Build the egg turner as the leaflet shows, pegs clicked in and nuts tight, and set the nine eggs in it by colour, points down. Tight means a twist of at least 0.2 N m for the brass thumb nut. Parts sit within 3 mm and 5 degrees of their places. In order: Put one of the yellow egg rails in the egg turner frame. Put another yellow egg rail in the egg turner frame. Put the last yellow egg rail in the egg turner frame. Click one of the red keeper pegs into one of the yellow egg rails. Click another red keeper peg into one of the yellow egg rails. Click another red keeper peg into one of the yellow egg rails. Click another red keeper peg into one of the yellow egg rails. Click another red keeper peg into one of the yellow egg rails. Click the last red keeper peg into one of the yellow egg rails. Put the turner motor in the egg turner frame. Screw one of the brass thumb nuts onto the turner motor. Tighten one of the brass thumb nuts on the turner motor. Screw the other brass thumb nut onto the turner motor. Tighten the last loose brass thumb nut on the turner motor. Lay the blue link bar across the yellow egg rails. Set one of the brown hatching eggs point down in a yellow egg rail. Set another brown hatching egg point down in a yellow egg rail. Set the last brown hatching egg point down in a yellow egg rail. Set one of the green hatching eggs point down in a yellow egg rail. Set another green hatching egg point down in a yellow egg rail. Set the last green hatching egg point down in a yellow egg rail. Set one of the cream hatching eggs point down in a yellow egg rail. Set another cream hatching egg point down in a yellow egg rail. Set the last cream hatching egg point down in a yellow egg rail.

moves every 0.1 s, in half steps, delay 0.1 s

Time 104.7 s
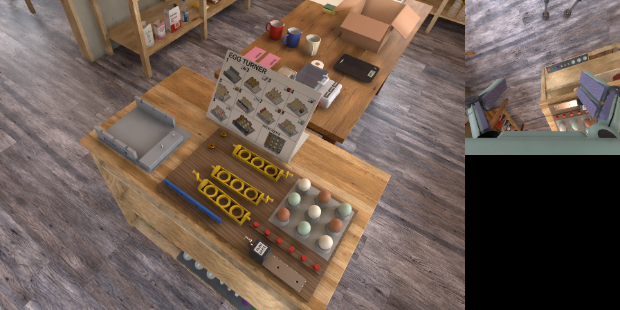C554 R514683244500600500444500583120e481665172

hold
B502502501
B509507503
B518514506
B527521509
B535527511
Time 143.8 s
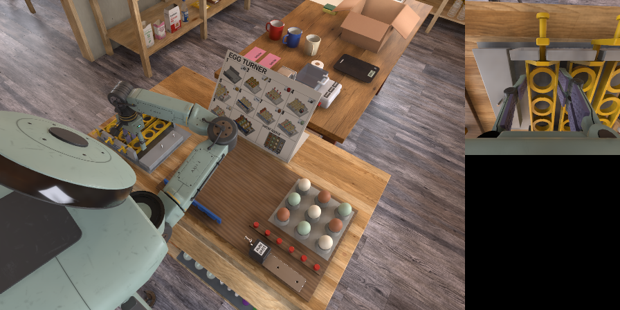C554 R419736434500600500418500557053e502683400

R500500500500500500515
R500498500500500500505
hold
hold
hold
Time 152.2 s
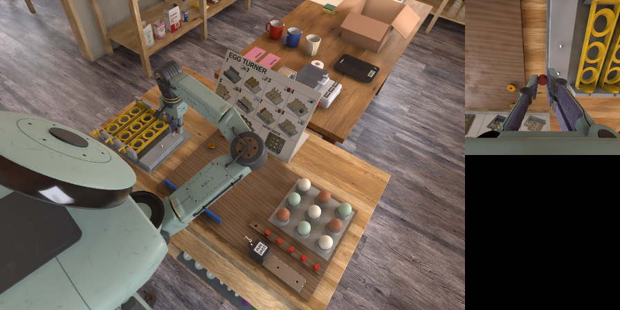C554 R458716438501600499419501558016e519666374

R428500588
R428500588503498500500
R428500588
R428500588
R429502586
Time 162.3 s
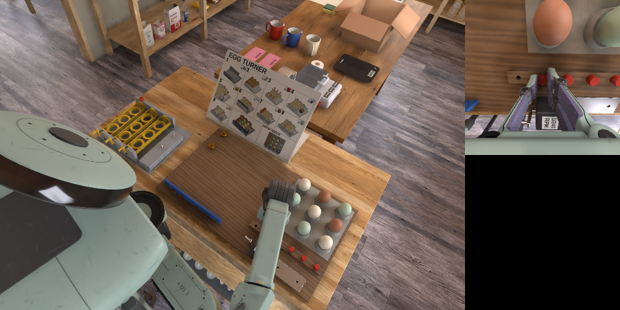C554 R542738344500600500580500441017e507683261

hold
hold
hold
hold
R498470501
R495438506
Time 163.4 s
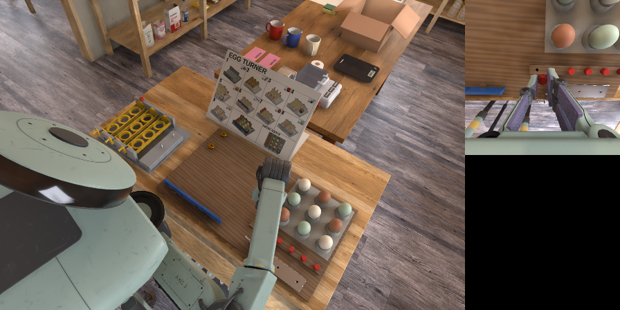C554 R535719352500600500580499440016e509672267

R426490592e548480569
R425498590e557498575
R426500589e563508586
R425500590e558502596
R426502589501498502500e554506604
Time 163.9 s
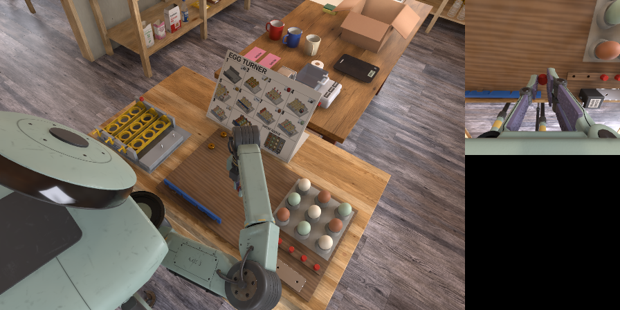C554 R516716375500600499580499441016e521667286

R425502590e548504616
R425500590e535496618
R425500590e528502626
R425500590e519504627
R426500592e514516634
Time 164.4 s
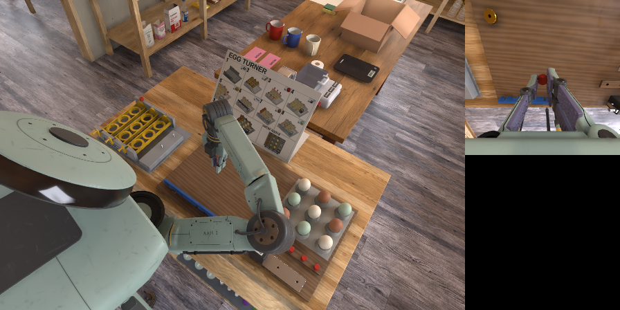C554 R496716398500600499581499441016e532666317

R426500592502498499500e499506630
R425502590e483494622
R426500589e476500619
R426500592503500500500e473516622
R427500590e462510614
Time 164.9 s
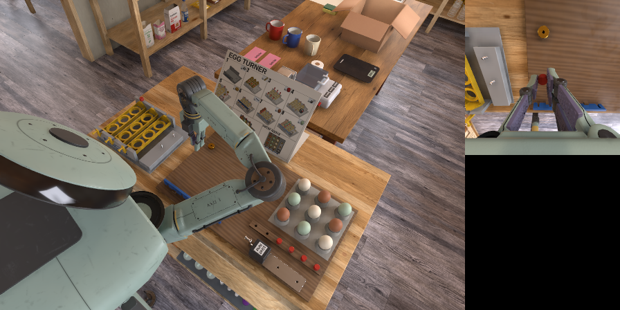C554 R477716422500600499581499442016e530667351

R426502589
R426498589
R427500590
R427500590
R427500590503498500500
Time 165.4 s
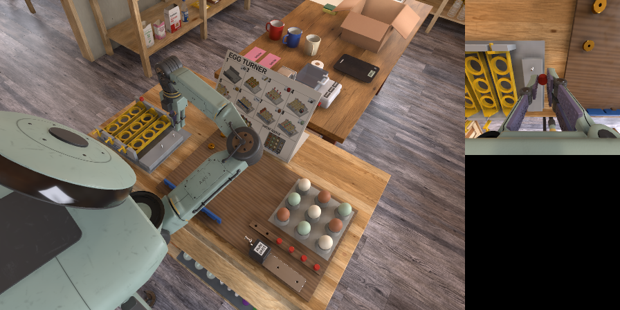C554 R457716445500600499581499442016e517667379

R429500589
R427502590
R429506589
R434512583
R444518573
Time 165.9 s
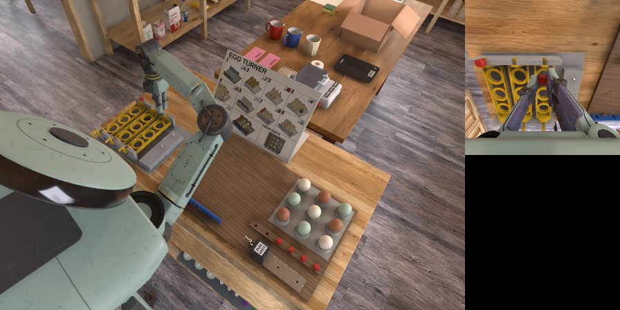C554 R437717468500600499582499443016e494668400

R464528549
R484534526
R500524510
hold
hold
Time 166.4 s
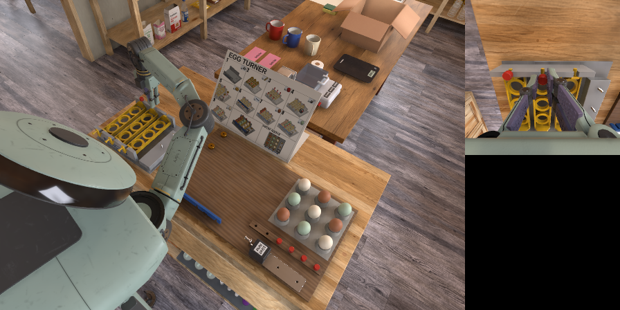C554 R429723479500600500582500443016e483673408

hold
hold
hold
R500500500
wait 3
R500502500
R498506501
R500510500
R500510500
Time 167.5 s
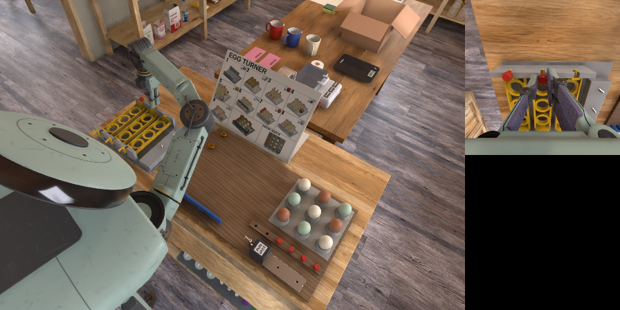C554 R429724479500600500582500443016e483673408

R500510500
R500510500
R500512500
R500514500
R498516501
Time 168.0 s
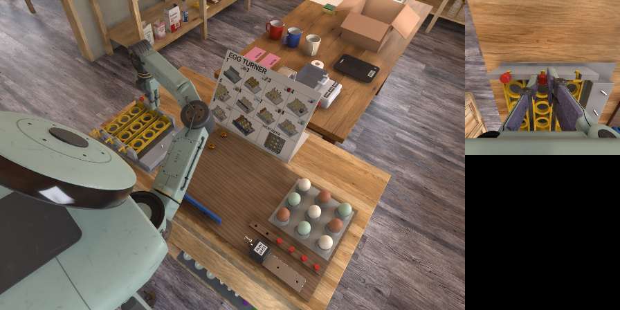C554 R429726479500600500582500443016e484674408

R498518501
R498518501
R500518500
R500502503500500500500
R498502501
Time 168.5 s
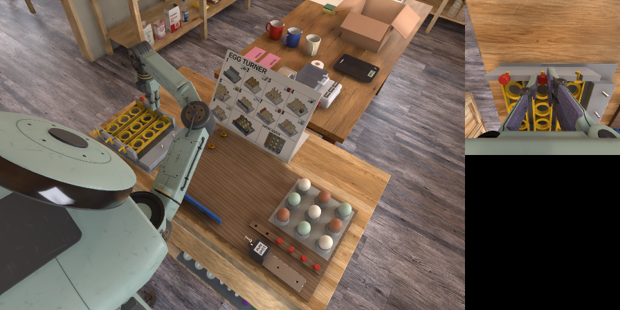C554 R429727479500600501582500443016e484675408

hold
hold
hold
hold
R500500500
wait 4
R500500500500500500514
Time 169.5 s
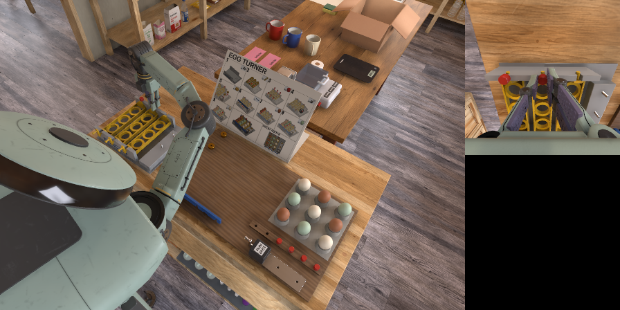C554 R429727479500600500582500443016e484674408

R500500500500500500511
hold
hold
R500492500
R500474500
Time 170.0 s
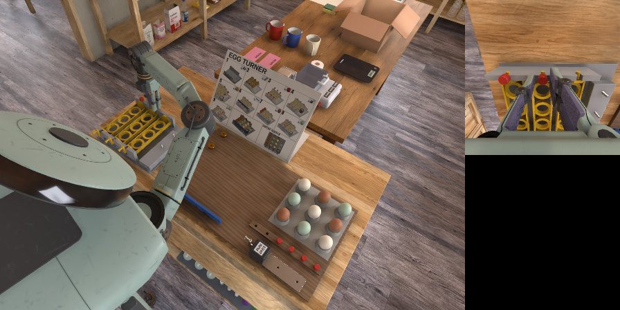C554 R429727479500600500582500443027e484674408

R511460487
R535454460
R559460432500500500503
R573474417
R577490412
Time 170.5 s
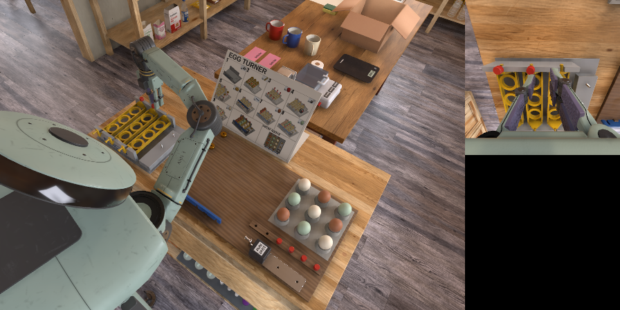C554 R435718472500600501582500443028e491669402

R575498410
R577500409e584498421
R577500409e584526426
R578500410e580534424
R577502412496502501500e570526416
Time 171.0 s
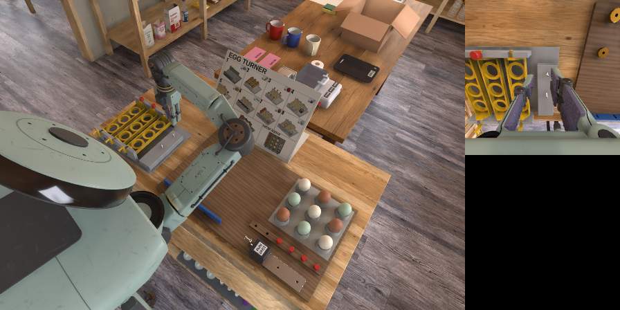C554 R455716449500600502582501443030e515668381

R578500410
R580500407
R578500410e546500387
R578502410
R577500409
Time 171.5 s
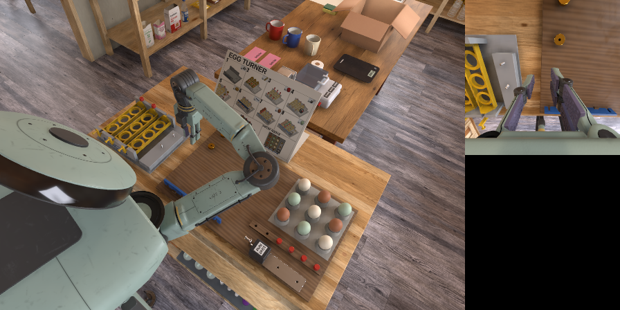C554 R475716426500600501581500442030e531672356

R579500408
R578502410
R578502410e509518377
R575500410498502501500e493504372
R577500409e479494367
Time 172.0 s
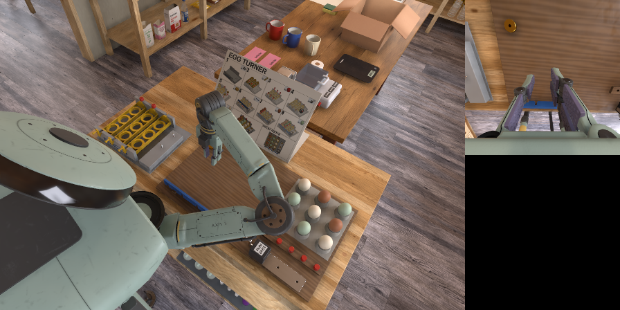C554 R495716403500600501581500442030e537676325

R579500408e469494369
R578500410499500498500e460494378
R578500410e452494387
R577500412e447492397
R575500410e449504411
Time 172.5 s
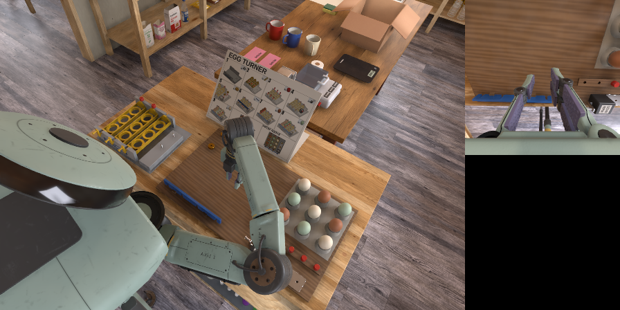C554 R515716379500600501581501441030e528676292

R577500409e443496418
R577502412e444500427
R577502412499502498500e444498434
R575510413e448496446
R573520414e457508455
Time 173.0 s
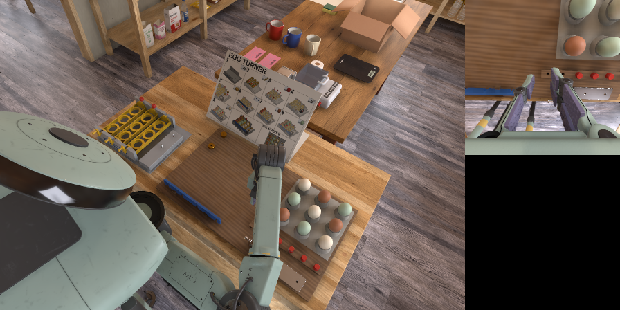C554 R535717356500600501581501441030e514676270

R569538422
R554558438
R536566458
R517558483
R505542496
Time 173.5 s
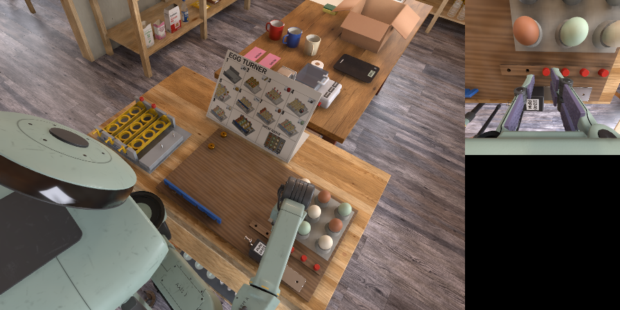C554 R550728338500600501580501441030e506683261

R500522500
hold
hold
hold
hold
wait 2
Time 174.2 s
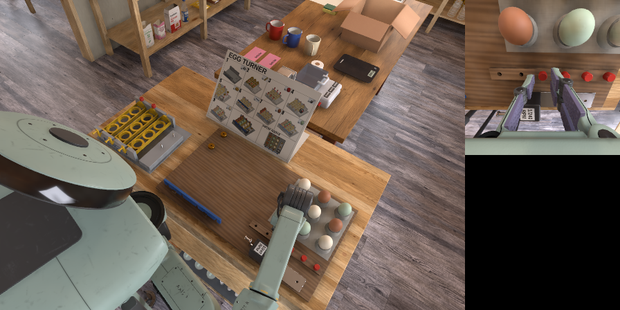C554 R551733338500600500580500441030e506686260

R500512500
R500524500
R500526500
R500520500
hold
hold
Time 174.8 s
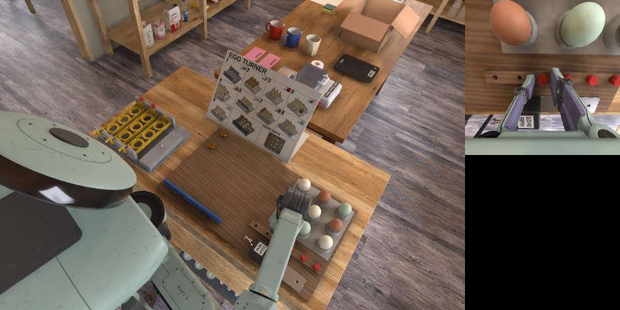C554 R551738338500600500580500441030e506688260

hold
R500500500500500500470
hold
hold
hold
hold
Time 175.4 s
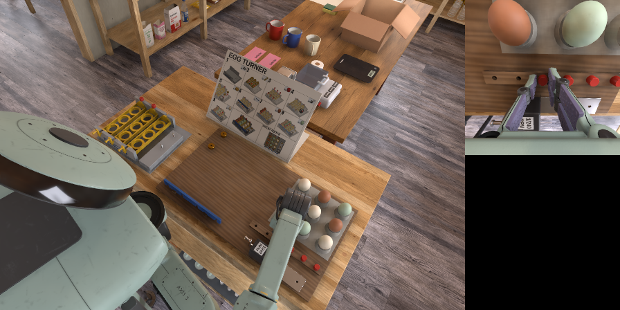C554 R551738338500600500580500441017e506688259

hold
hold
hold
hold
hold
R500470500
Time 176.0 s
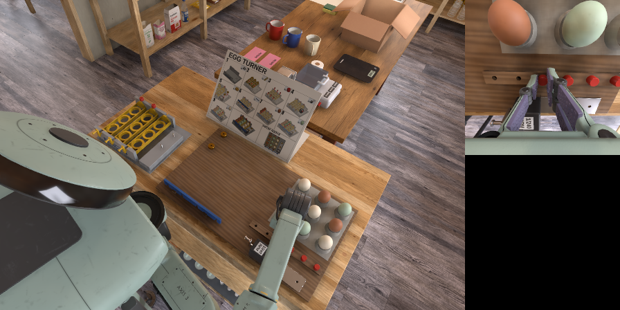C554 R551738338500600500580500441016e506688259

R496440505
R481416521
R468418541
R450430561
R438454575
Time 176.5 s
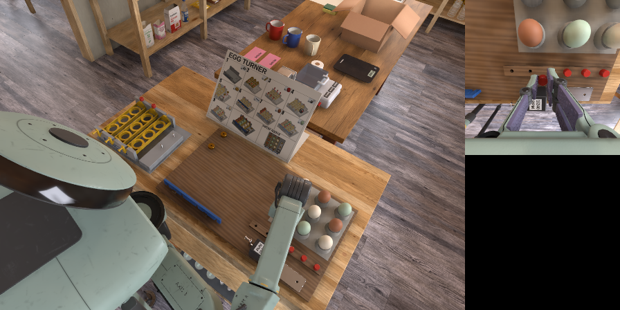C554 R547723342501600500580499441016e507680262

R431474585
R429488589
R431496588
R429500589
R426502589e547486575
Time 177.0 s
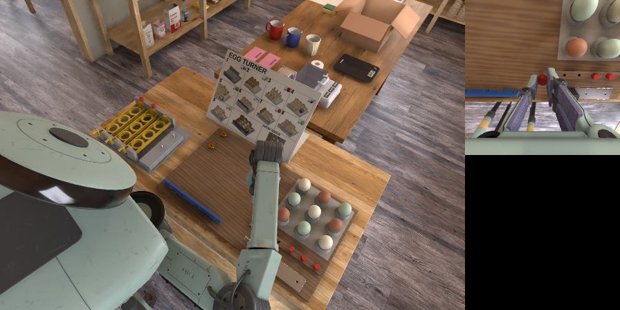C554 R530716363501600500580499441016e515669275

R428502588501498502500e553500583
R431500588e549498591
R431500588e549504601
R428500588e540498605
R428502588e536504613
